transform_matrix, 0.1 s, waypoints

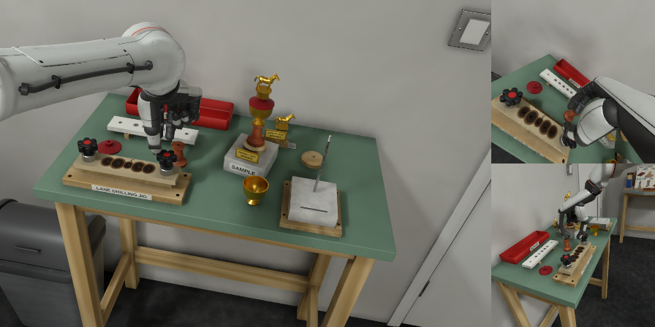R 746 -55 961, 0 0 -100, 97 24 0, 36, tips 25 44 174, 34 101 178, 9 101 178, -14 57 94, -31 56 85. Camera 79 -402 1513, 76 18 -62, 31 -94 11
matrix: -0.244 0.970 0.003 0.746 0.970 0.244 -0.004 -0.055 -0.004 0.002 -1.000 0.961; gripper: 0.036; thumb: 0.025 0.044 0.174; index: 0.034 0.101 0.178; middle: 0.009 0.101 0.178; ring: -0.014 0.057 0.094; little: -0.031 0.056 0.085

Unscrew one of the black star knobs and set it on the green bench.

matrix: -0.180 0.984 0.004 0.727 0.984 0.180 -0.003 -0.080 -0.004 0.004 -1.000 0.960; gripper: 0.051; thumb: 0.026 0.028 0.177; index: 0.034 0.100 0.178; little: -0.030 0.055 0.084
